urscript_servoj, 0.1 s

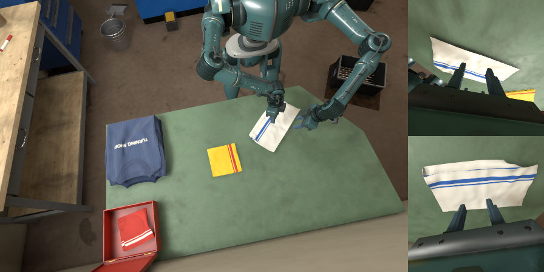R joints 99 16 -120 101 86 -51 32, 435 -3 894, 13 17 -98, -81 58 -1, 44. L joints 83 29 -99 78 108 -74 -82, 486 97 895, -23 -28 -93, 81 -59 -2, 44. Torso joints 425. Base. Camera 876 -348 1843, -39 -2 -92, 14 99 -8
servoj([1.7333, 0.2805, -2.0929, 1.7691, 1.5044, -0.8887, 0.5546]) # right
rq_move(152) # right
servoj([1.4405, 0.5098, -1.7221, 1.3529, 1.8792, -1.2896, -1.4305]) # left
rq_move(152) # left
set_torso([0.425])
set_base([0.000, 0.000, 0.0000])

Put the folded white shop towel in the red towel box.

servoj([1.7277, 0.2291, -2.0923, 1.7588, 1.4633, -0.8868, 0.7433]) # right
servoj([1.4126, 0.4456, -1.6968, 1.2675, 1.9086, -1.3333, -1.5763]) # left
